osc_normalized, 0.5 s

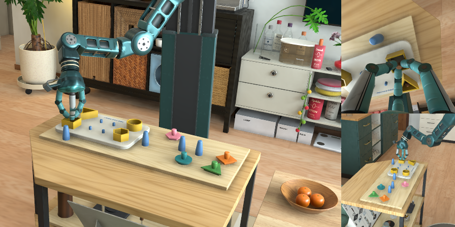R 430 -357 69, -1 0 -100, -89 -45 0, 10, tips 0 -11 152, 14 8 152, -12 7 152. Base. Camera 1721 159 647, -92 -12 -38, -16 98 7

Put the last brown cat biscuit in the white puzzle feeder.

[0.004, 0.000, 0.000, 0.000, 0.000, 0.000, 0.82, 0.000, -0.070, 0.030, 0.096, 0.060, 0.049, -0.090, 0.054, 0.049, 0.000, 0.000, 0.000]
